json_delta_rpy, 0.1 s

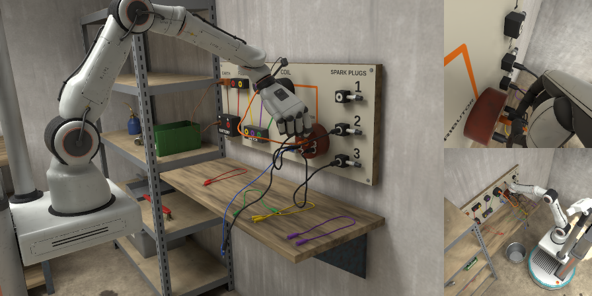R 752 -75 991, 34 16 -93, -1 -99 -17, 1, tips 25 50 154, 26 81 156, 9 65 89, -15 62 79, -32 60 72. Base. Camera -118 -1049 1315, 49 83 -26, 85 -52 -7

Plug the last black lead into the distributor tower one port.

{"arm": {"rotation": {"roll": 0.0, "pitch": 0.0, "yaw": -0.8}, "grip": 0.00}}
